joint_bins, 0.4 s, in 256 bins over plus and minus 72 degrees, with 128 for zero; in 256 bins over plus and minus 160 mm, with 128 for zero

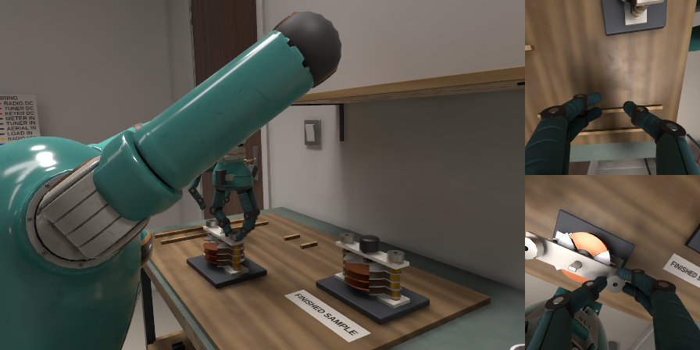R joints 150 53 -97 123 120 -72 152, 352 -34 117, 0 -1 -100, 50 -87 0, 16, tips 0 -16 144, 12 14 146, -12 20 146. L joints 108 82 -56 126 -70 100 -116, 399 219 124, 0 1 -100, -99 13 0, 29, tips 0 24 146, 12 -23 147, -12 -22 147. Torso joints 383. Base. Camera 40 -736 346, 47 87 -15, 87 -48 -4

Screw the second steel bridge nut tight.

132 128 125 128 130 130 137 0 128 128 128 128 128 128 128 124 126 129 128 128 128 128 128 128 59 128 128 128 128 128 128 128 128 128 127 128 128 128
